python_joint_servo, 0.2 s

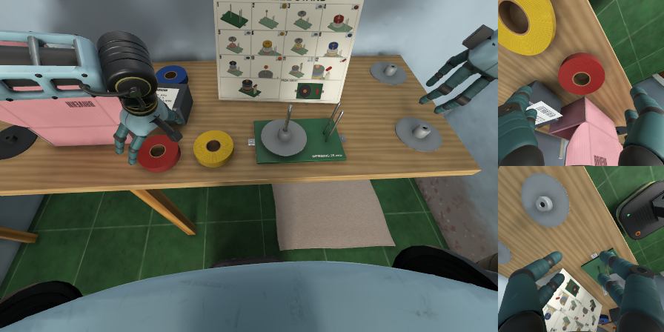R joints 76 85 -57 94 -82 100 51, 442 -455 994, 13 16 -98, -77 64 0, 51, tips 18 -34 131, 19 33 131, -19 33 131, -19 -33 131. L joints 121 43 -120 120 -93 84 -147, 446 202 918, 23 27 -93, -76 65 1, 112, tips 19 75 126, 19 -74 126, -19 -74 126, -19 74 126. Torso joints 621. Base. Camera 119 -7 1304, 49 -4 -87, -9 -100 0
right.servo_j([1.318, 1.476, -0.988, 1.643, -1.435, 1.742, 0.888])
right.gripper.move(0.051)
right.move_thumb(0.018, -0.034, 0.131)
right.move_index(0.019, 0.033, 0.131)
right.move_middle(-0.019, 0.033, 0.131)
right.move_ring(-0.019, -0.033, 0.131)
left.servo_j([2.105, 0.753, -2.091, 2.101, -1.615, 1.460, -2.574])
left.gripper.move(0.112)
left.move_thumb(0.019, 0.075, 0.126)
left.move_index(0.019, -0.074, 0.126)
left.move_middle(-0.019, -0.074, 0.126)
left.move_ring(-0.019, 0.074, 0.126)
torso.move(0.621)
base.move(0.000, 0.000, 0.000)

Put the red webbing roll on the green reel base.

right.servo_j([1.318, 1.477, -0.987, 1.644, -1.434, 1.742, 0.888])
right.gripper.move(0.052)
right.move_index(0.019, 0.034, 0.131)
right.move_middle(-0.019, 0.034, 0.131)
right.move_ring(-0.019, -0.034, 0.131)
left.servo_j([2.038, 0.732, -2.160, 2.113, -1.715, 1.379, -2.509])
left.move_index(0.019, -0.074, 0.127)
